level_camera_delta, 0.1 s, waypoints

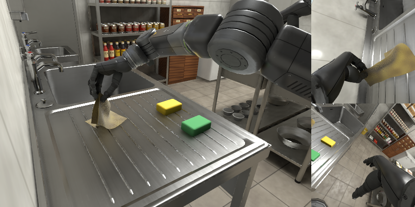R 405 114 689, 0 100 0, -53 0 85, 96, tips 15 -12 123, 21 106 124, 4 106 125, -13 107 122, -28 104 102. L -163 260 569, -30 84 -45, 94 16 -31, 1, tips 15 -38 125, 21 -54 125, 4 -55 125, -13 -49 121, -27 -51 109. Camera 1281, 1 44 90, 100 -2 0

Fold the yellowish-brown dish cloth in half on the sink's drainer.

R500500500500500500500 L510460530474526507499t500499500i500502499m500501499r500500501l500499500
